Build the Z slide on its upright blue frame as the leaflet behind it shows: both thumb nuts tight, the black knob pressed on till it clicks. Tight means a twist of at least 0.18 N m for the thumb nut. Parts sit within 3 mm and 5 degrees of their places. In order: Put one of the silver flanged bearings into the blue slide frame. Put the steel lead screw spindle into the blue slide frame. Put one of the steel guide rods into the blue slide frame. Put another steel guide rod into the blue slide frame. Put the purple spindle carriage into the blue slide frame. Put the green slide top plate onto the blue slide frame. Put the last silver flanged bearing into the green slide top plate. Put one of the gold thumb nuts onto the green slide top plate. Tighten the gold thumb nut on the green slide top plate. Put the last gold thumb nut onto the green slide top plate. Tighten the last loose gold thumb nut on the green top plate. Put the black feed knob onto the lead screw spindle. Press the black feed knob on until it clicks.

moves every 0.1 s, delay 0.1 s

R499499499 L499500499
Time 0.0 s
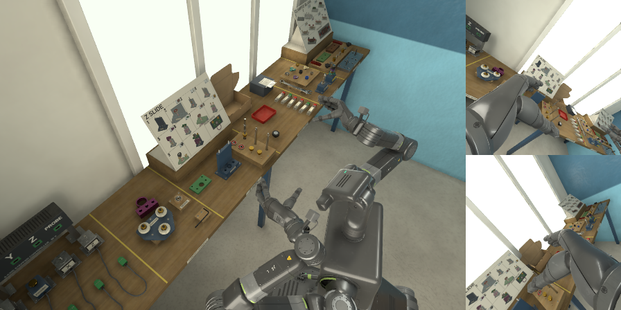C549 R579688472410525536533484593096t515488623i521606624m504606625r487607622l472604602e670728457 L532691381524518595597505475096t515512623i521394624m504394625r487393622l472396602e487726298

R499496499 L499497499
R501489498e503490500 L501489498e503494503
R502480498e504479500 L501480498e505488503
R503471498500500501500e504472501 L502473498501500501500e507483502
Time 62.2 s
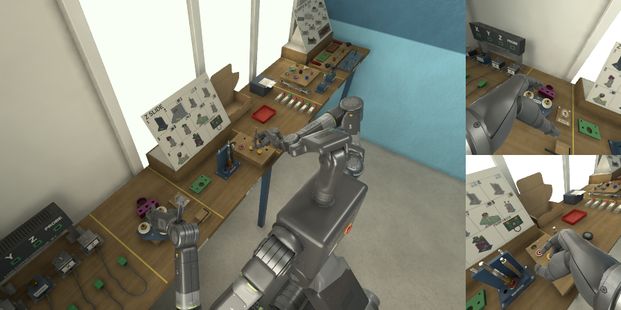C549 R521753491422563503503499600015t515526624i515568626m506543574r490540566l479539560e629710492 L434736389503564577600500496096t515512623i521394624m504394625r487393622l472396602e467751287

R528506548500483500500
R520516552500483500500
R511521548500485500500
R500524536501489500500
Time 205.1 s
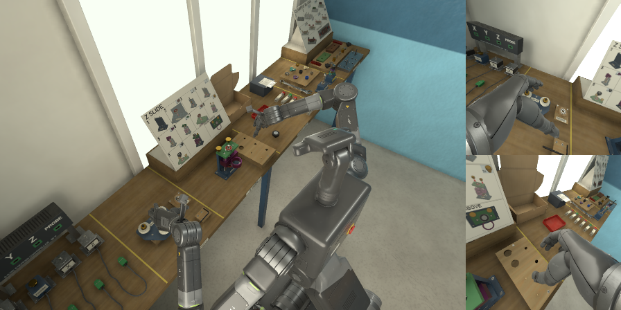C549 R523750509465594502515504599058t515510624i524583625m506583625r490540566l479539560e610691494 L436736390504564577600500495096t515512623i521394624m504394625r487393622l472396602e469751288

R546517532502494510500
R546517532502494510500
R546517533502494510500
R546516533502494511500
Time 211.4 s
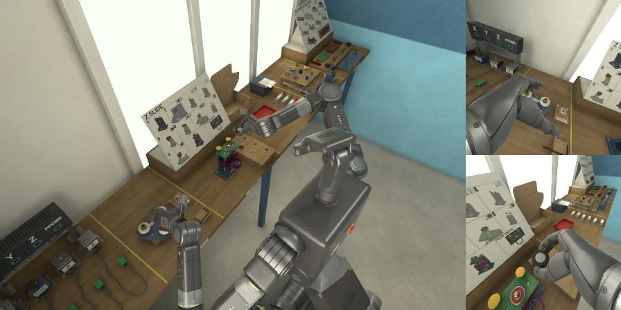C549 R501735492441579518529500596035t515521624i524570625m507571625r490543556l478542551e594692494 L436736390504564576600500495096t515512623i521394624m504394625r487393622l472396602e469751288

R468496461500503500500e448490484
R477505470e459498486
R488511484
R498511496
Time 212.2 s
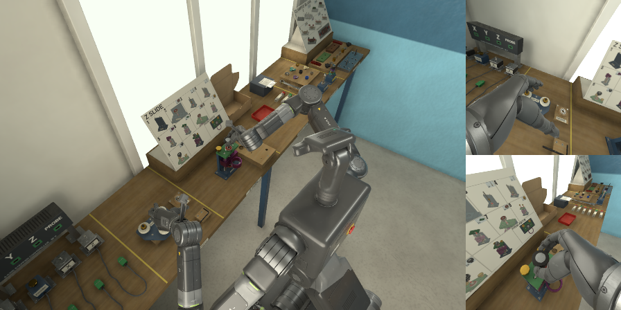C549 R489737478442579520533500594035t515521624i524570625m507571625r490543556l478542551e572689488 L436736390504564576600500495096t515512623i521394624m504394625r487393622l472396602e469751288

hold
hold
R503499501
hold
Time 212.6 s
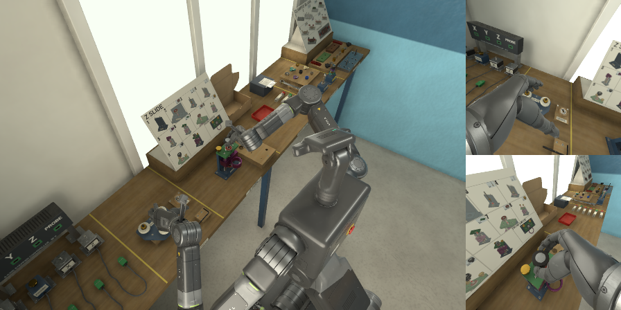C549 R489737478442579520533500594035t515521624i524570625m507571625r490543556l478542551e572689488 L436736390504564577600500495096t515512623i521394624m504394625r487393622l472396602e469751288

R503499501
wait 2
R501499500
hold
R501500500
R501502500
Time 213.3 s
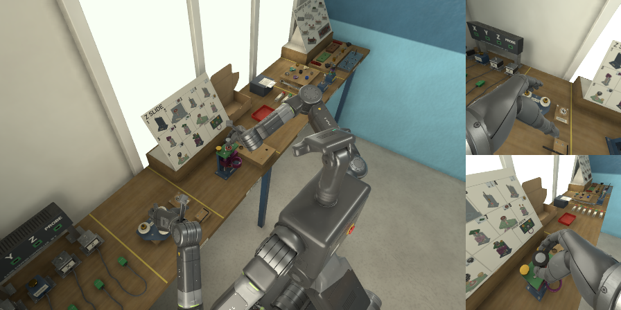C549 R489737478442579520533500594035t515521624i524570625m507571625r490543556l478542551e572689488 L436736390504564577600500495096t515512623i521394624m504394625r487393622l472396602e469751288

R501504501
R501505501
R501506500
R502506500
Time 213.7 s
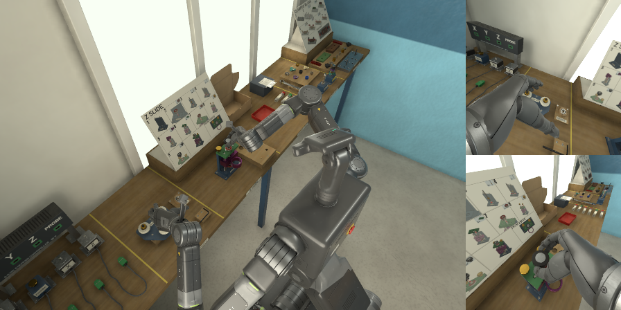C549 R489738478442579520533500594035t515521624i524570625m507571625r490543556l478542551e572690488 L436736390504564577600500495096t515512623i521394624m504394625r487393622l472396602e469751288

R502505500
R502505501
R501507500
R500505500
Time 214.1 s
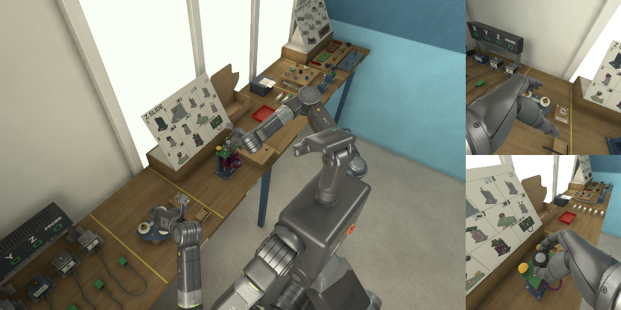C549 R490741478442579520533500594035t515521624i524570625m507571625r490543556l478542551e571692488 L436736390504564577600500495096t515512623i521394624m504394625r487393622l472396602e469751288

R501503500t503522494m499489497
hold
hold
hold
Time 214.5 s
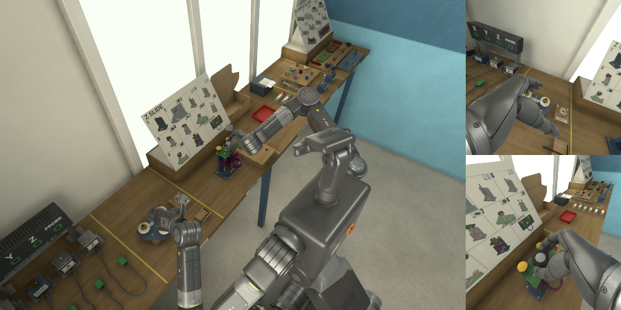C549 R490742478442579520533500594035t516521624i524571625m506571625r490543556l478542551e571692488 L436736390504564577600500495096t515512623i521394624m504394625r487393622l472396602e469751288

Rt501511498i499494499m500494499
Rt500499500i500499500m500499500
Ri500501500m500501500
Rt500499500i500501500m500502500
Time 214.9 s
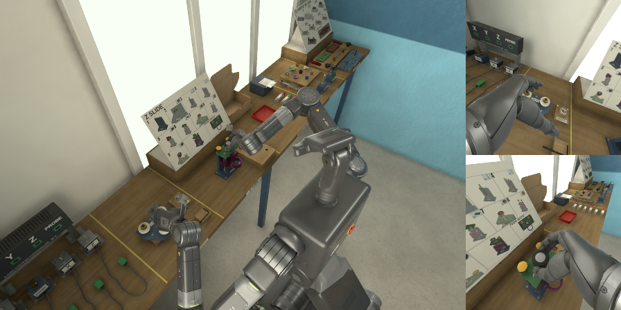C549 R490742478442579520533500594038t516520624i524572626m506572626r490543556l478542551e571692488 L436736390504564577600500495096t515512623i521394624m504394625r487393622l472396602e469751288

Rt500499500i500502500m500502500
Rt500498500i500503500m500502500
Rt500494500i500507500m500506500r500498504l500499503
Rt500496500
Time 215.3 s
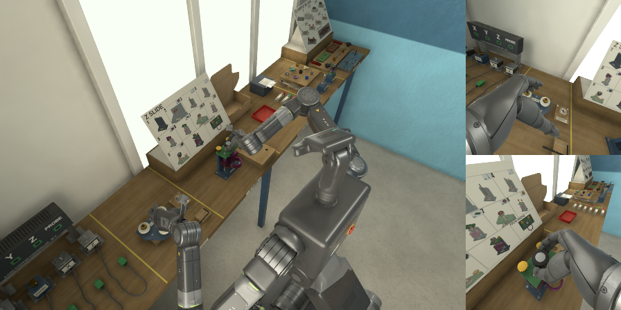C549 R489742478442579520533500594042t516518624i524575626m506575626r490543556l478542551e571692488 L436736390504564577600500495096t515512623i521394624m504394625r487393622l472396602e469751288

Ri499503499r500498507l501498506
Rr500500504
R501497501r500500504l500500503
R501492500l500500502
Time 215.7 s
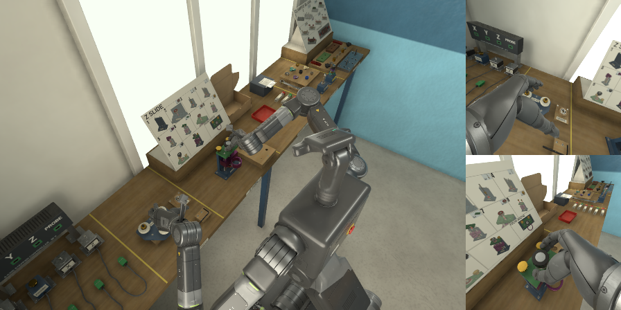C549 R489742478442579520533500594050t515514624i523579625m506580626r490541563l479540557e571692488 L436736390504564577600500495096t515512623i521394624m504394625r487393622l472396602e469751288

R501487500t500507500i500495500m500493499r500499503l500499503
R500484500t500512500i500489500m500488499l501499502
R498485501t500512500i500489501m500487500
R497490500t500510500i500490500m500488500
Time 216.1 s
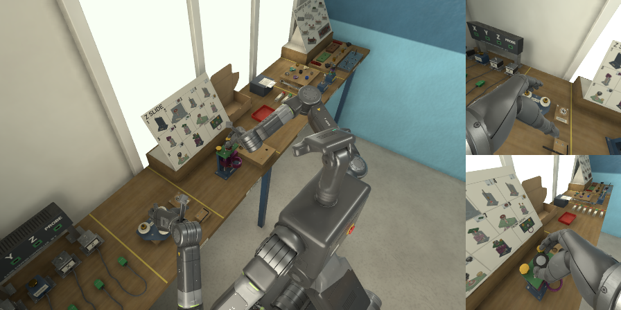C549 R489737478442579520533500594034t515522624i523572625m506572625r490540566l479539560e572690488 L436736390504564577600500495096t515512623i521394624m504394625r487393622l472396602e469751288

R497495500t500507500i500493500m500500499
Rt500507498i500498499m500495497r500500499l500500499
R499499499t502519492i499493497m499488494r500500497l500500498
Rt502523491i499489496m499485495l500500497
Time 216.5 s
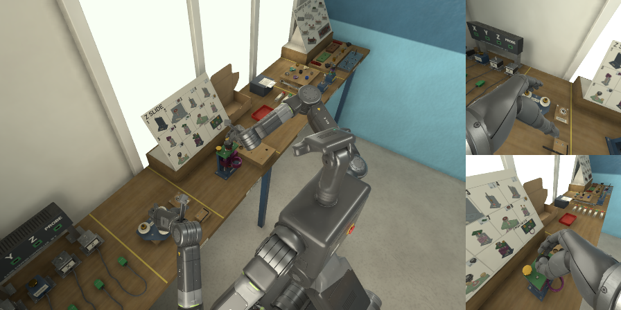C549 R488736477442579520533500594012t516536622i523563624m506563623r490540565l479539559e571689487 L436736390504564577600500495096t515512623i521394624m504394625r487393622l472396602e469751288

Rt499494502i501502501m500502502r500500501l500500501
Rt498488506i501503503m501502504r500500503
Rt498489506i501502503m501502504
Rt499499502i500497501
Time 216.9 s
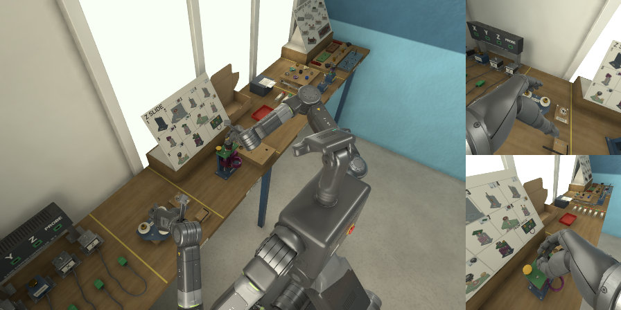C549 R488736477442579520533500594012t515535623i524562625m506561625r490540566l479539559e571689487 L436736390504564577600500495096t515512623i521394624m504394625r487393622l472396602e469751288

Rt500504500i500494500m500495500
Rt500506500i500494500m500495500
Ri500494500m500494500
Rt500504500i500494500m500495500
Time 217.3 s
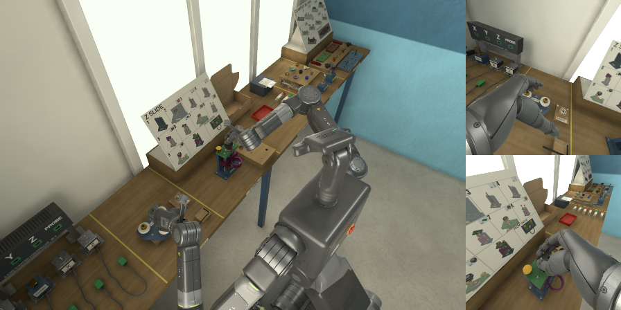C549 R488736477442579520533500594002t515538624i524556626m506556626r490540566l479539560e571689487 L436736390504564577600500495096t515512623i521394624m504394625r487393622l472396602e469751288

Rt500504499i499496499m500498499
R501501501t502520492i497489495m499490495r500500498l500500498
R501503500t505536481i495482491m498483490r500500497l501500497
R502505500t506539476i495480490m498481488r500500497
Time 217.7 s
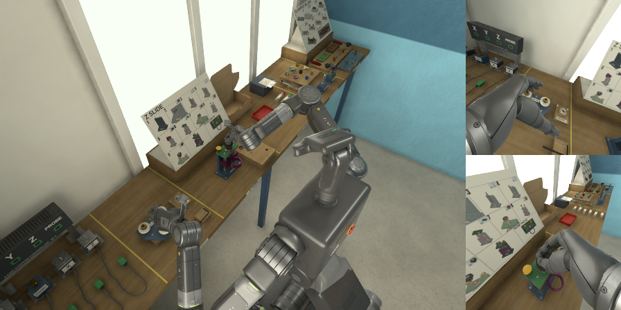C549 R488736478442579520533500594000t515544623i523550625m506551624r490540565l478539559e571689487 L436736390504564577600500495096t515512623i521394624m504394625r487393622l472396602e469751288

R502505500t505530483i496484492m498485491r500500497l501501497
R502506501t503520489i497488495m499490495r500500497
R501509500t502511494i499492497m499495498r500500497l500500498
R501511500t501503497i500497499m499499500r500500497l500500498
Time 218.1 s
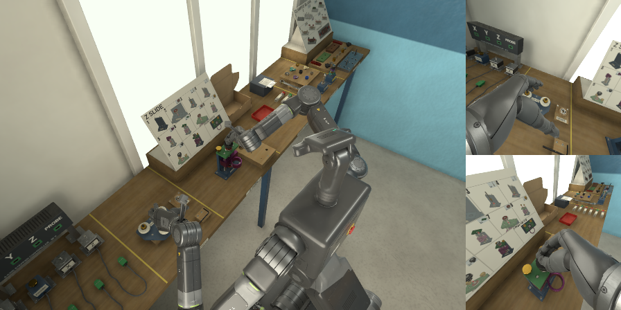C549 R488737477441578520533500594000t516547622i524550625m506549623r490540561l479540555e571690487 L436736390504564577600500495096t515512623i521394624m504394625r487393622l472396602e469751288

R501513500t500497500i499501500m499502502r500500497l500500498
R501515500l500501498
R501517500499500498500m499503503r499501499l500501499
R502518500r499502500l500501501
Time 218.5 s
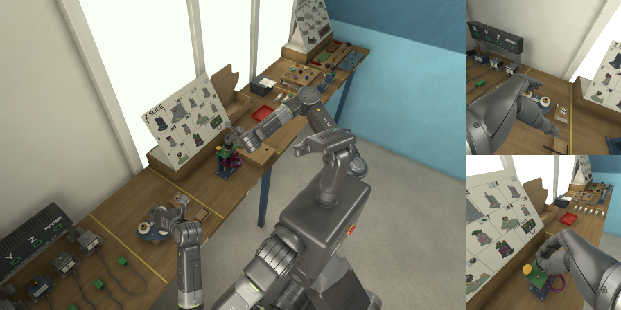C549 R488738478440577521533500594000t516543623i524552625m505548622r490540558l479540553e570691488 L436736390504564577600500495096t515512623i521394624m504394625r487393622l472396602e469751288

Rt500501499i500499500r500501501
Rr500501502
R502518498r500500501
Rr500500501l501499501
Ri500499500
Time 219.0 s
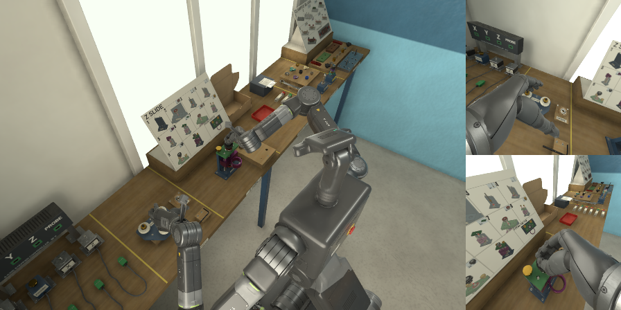C549 R488738478440577522534500594000t516542622i525551626m505547621r490541560l479540555e570691488 L436736390504564577600500495096t515512623i521394624m504394625r487393622l472396602e469751288

R502516498
R502511498i499498500
R502503498t500501500m499505505
R503488500t500495501i500504500m500510505r500500501l500500501
R507475505499499499500t500484501i501515501m499520504r500499503l500499502
R517474520500495502500t500477501i501523501m501524502r500499505l500498503
